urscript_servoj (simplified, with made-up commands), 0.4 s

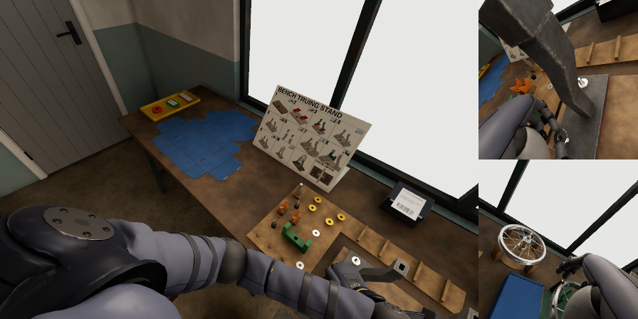R joints 117 135 -101 138 61 -66 28, 305 -521 325, 19 -8 -98, 89 -41 20, 85, tips 15 -3 124, 23 97 125, 6 97 125, -10 40 66, -22 39 59. L joints 31 -7 -77 88 -8 -113 103, 392 -93 63, 0 1 -100, -84 -55 0, 9, tips 17 -29 108, 18 -62 108, 6 -44 64, -10 -42 58, -21 -40 53. Torso joints 744. Base. Head 34 45. Camera 117 45 707, 58 39 -71, 56 -83 0
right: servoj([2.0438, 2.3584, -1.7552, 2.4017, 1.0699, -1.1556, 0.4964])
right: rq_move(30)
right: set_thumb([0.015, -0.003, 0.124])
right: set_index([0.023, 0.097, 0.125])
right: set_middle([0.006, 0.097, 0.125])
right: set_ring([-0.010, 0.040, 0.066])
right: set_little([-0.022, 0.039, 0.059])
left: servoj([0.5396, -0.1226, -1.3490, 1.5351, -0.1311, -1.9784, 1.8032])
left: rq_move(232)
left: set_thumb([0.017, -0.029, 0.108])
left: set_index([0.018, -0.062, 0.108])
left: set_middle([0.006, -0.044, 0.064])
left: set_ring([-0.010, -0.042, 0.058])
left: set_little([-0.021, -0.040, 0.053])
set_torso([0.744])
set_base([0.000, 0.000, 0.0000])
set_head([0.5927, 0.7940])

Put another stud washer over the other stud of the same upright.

right: rq_move(29)
right: set_ring([-0.010, 0.040, 0.065])
right: set_little([-0.021, 0.039, 0.059])
left: servoj([0.5867, -0.1109, -1.4011, 1.5243, -0.0570, -1.9701, 1.8637])
left: rq_move(255)
left: set_thumb([0.017, -0.034, 0.105])
left: set_index([0.019, -0.055, 0.106])
left: set_ring([-0.010, -0.041, 0.058])
set_base([0.000, 0.000, 0.0004])
